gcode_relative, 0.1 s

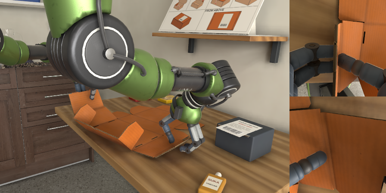R 463 -202 817, 0 15 -99, -4 -99 -15, 28, tips 0 -23 130, 12 22 130, -12 22 130. L 488 205 869, 19 -39 -90, -9 -92 38, 0, tips 0 6 129, 12 -9 130, -12 -7 130. Base. Camera -99 -521 1135, 76 60 -26, 63 -78 3

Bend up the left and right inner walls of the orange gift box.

T1 G91 G1 X0.2 Y1.0 Z0.2 A0.0 B0.0 C0.0 S28.3
T2 G91 G1 X0.0 Y0.0 Z0.0 A0.0 B0.0 C0.0 S0.5
